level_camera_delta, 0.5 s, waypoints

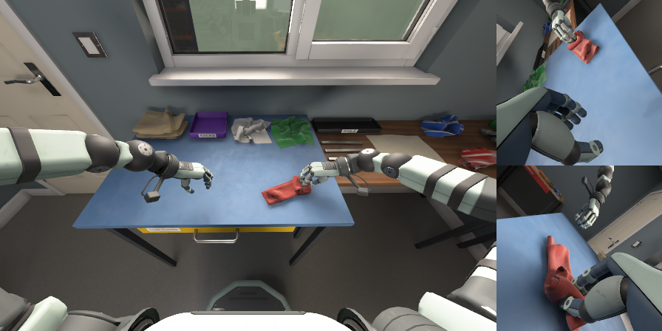R 201 483 338, -42 91 2, -90 -43 8, 5, tips 13 26 105, 18 44 106, 3 43 106, -11 39 102. L -154 440 291, 0 100 1, -91 1 -43, 36, tips 13 -15 104, 18 -64 105, 3 -63 105, -11 -64 102. Base. Head 0 49. Camera 1328, 0 75 66, 100 0 0

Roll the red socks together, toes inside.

R501488501499492470495t501516495i499488495m500493497r500499500 L500500500500500500499t500500500i500500500m500500500r500500500 B500500500
